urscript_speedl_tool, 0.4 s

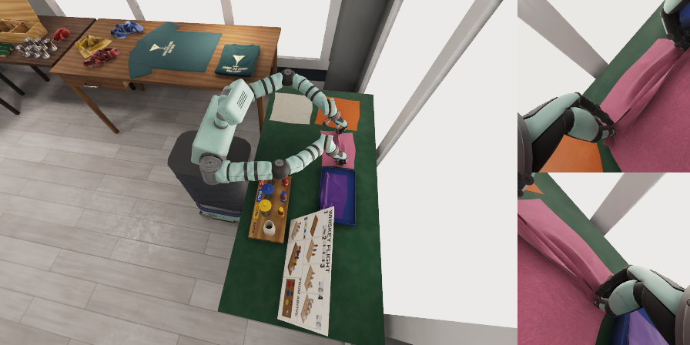R 364 1118 671, 0 100 0, 98 0 -21, 0, tips 13 37 102, 18 48 105, 3 49 104. L 396 1097 861, 0 100 1, -98 0 21, 0, tips 14 -34 105, 18 -45 105, 2 -38 105. Base. Camera 1129, -5 87 49, 100 6 0

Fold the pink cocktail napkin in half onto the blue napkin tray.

speedl(in_tool([-0.001, 0.000, -0.029, 0.00, 0.00, 0.00]), a=5) # right
rq_move(255) # right
set_thumb([0.000, 0.000, 0.000]) # right
set_index([0.000, 0.000, 0.000]) # right
set_middle([0.000, 0.000, 0.000]) # right
speedl(in_tool([0.001, 0.000, 0.001, 0.01, 0.02, 0.00]), a=5) # left
rq_move(255) # left
set_thumb([0.000, 0.000, 0.000]) # left
set_index([0.000, 0.000, 0.000]) # left
set_middle([0.000, 0.000, 0.000]) # left
set_base([0.000, 0.000, 0.000])
